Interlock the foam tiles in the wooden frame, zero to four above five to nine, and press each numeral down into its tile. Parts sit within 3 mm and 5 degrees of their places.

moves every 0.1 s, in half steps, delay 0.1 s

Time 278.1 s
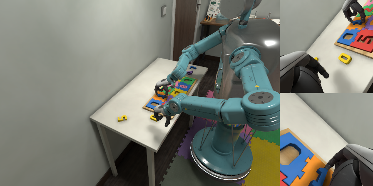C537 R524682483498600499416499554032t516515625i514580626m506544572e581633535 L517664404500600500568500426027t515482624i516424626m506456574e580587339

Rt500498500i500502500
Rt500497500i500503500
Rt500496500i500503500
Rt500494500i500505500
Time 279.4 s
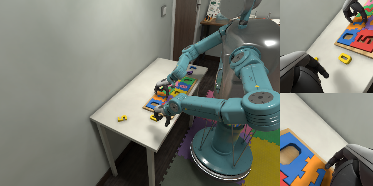C537 R525682483498600499416499554037t515510625i515580626m506544573e581633535 L517663404500600500568500426027t515482624i516424626m506456574e580587339

R499496501t499489500i499511500m500500503
R499492501t499483500e492486503
R499492501t499486500
Rt500495500
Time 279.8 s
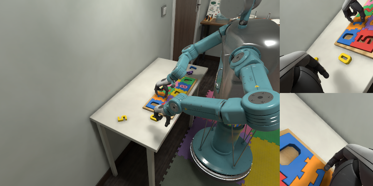C537 R524681483498600499416499554035t515512624i515581626m506543573e580632536 L517664404500600500568500426027t515482624i516424626m506456574e580587339

Rt500501500
R500498500
R500494500t500501500
R500492500
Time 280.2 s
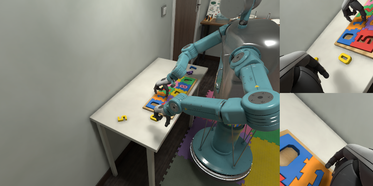C537 R524680483498600499416499554041t515508624i515586625m506544574e580631536 L517664404500600500568500426027t515482624i516424626m506456574e580587339

R500492500
R500492500
hold
hold
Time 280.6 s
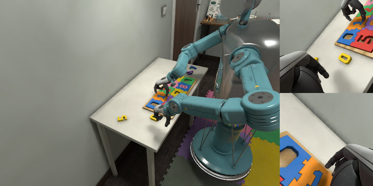C537 R524679483498600499416499554042t515508624i515586625m506544574e579631536 L517664404500600500568500426027t515482624i516424626m506456574e580587339

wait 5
R506472508500498500500 L493500505500496500500t500504500i500496500
R513442522500496500500 L482500511500490500500t500510500i500491500
R522436544500492500500 L464500522500482500500t500513500i500487500
R533448562501488499500e512478577 L447500533500474500500
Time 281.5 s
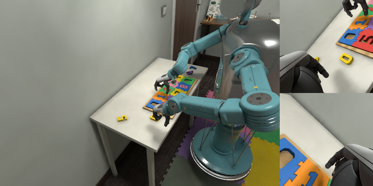C537 R526671486497600499414499552042t515508624i515586625m506544574e579628543 L514664405500600500571500430035t515488624i515418626m506456574e577591340

R544462582501482499500e527480599 L429500544499464501500t500506500
R552476598501480499500e549484616 L417500552499456501500
R556490609501478499500e568486622 L407498556500452503500
R559498611501478499500e586482622 L406498558500450503500
